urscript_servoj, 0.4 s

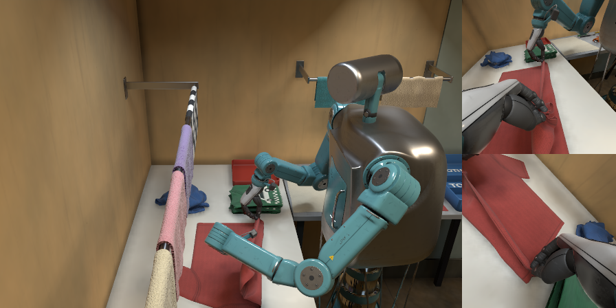R joints 10 18 -17 123 13 -105 25, 362 -198 55, -36 0 -93, 93 0 -36, 0, tips 14 44 123, 22 52 124, 5 55 124. L joints 45 21 -42 80 78 -91 -28, 408 86 79, -51 1 -86, -22 97 14, 0, tips 12 -44 122, 23 -54 125, 4 -55 125. Torso joints 329. Base. Camera 478 1131 986, -1 -89 -45, -100 1 0
servoj([0.1691, 0.3064, -0.3042, 2.1519, 0.2267, -1.8404, 0.4381]) # right
rq_move(255) # right
set_thumb([0.014, 0.044, 0.123]) # right
set_index([0.022, 0.052, 0.124]) # right
set_middle([0.005, 0.055, 0.124]) # right
servoj([0.7813, 0.3612, -0.7284, 1.3908, 1.3622, -1.5939, -0.4902]) # left
rq_move(255) # left
set_thumb([0.012, -0.044, 0.122]) # left
set_index([0.023, -0.054, 0.125]) # left
set_middle([0.004, -0.055, 0.125]) # left
set_torso([0.329])
set_base([0.000, 0.000, 0.0000])

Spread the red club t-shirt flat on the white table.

servoj([0.1028, 0.3269, -0.3053, 2.2548, 0.1901, -1.8107, 0.4565]) # right
set_thumb([0.019, 0.072, 0.107]) # right
set_index([0.019, 0.035, 0.115]) # right
set_middle([0.005, 0.045, 0.120]) # right
servoj([0.6787, 0.4538, -0.7125, 1.6903, 1.3354, -1.5737, -0.3555]) # left
set_thumb([0.019, -0.072, 0.107]) # left
set_index([0.019, -0.034, 0.114]) # left
set_middle([0.005, -0.045, 0.120]) # left
